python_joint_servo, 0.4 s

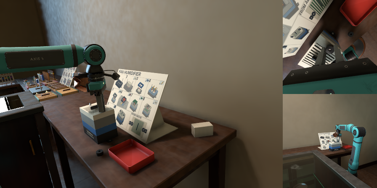R joints 4 -16 110 0 86 -153, 490 -29 152, 0 0 -100, -52 -85 0, 26. Camera 250 -765 407, 50 82 -27, 84 -54 -10
arm.servo_j([0.069, -0.281, 1.911, 0.000, 1.510, -2.663])
arm.gripper.move(0.026)

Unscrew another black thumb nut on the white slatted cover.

arm.servo_j([0.070, -0.279, 1.910, 0.000, 1.512, -1.855])
arm.gripper.move(0.041)
